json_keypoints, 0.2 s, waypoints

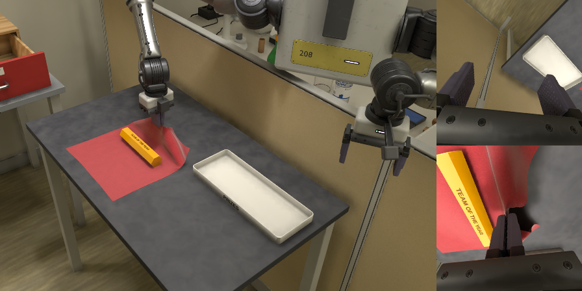R 188 -478 89, -1 -1 -100, -86 50 0, 2. L 460 141 327, 0 0 -100, 0 -100 0, 94. Base. Camera 1221 71 876, -76 -25 -60, -34 94 4
{"right": {"points": [189.1, -476.9, 209.5, 197.9, -483.1, 89.5, 179.0, -472.2, 89.5]}, "left": {"points": [459.9, 141.4, 447.0, 459.9, 84.4, 327.0, 459.9, 198.4, 327.0]}, "base": [0.0, 0.0, 0.000]}

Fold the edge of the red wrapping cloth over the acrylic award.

{"right": {"points": [266.7, -523.9, 217.4, 274.9, -529.1, 97.4, 257.6, -519.1, 97.4]}, "left": {"points": [460.2, 141.3, 447.1, 460.1, 84.3, 327.1, 460.1, 198.3, 327.1]}, "base": [0.1, 0.0, 0.000]}
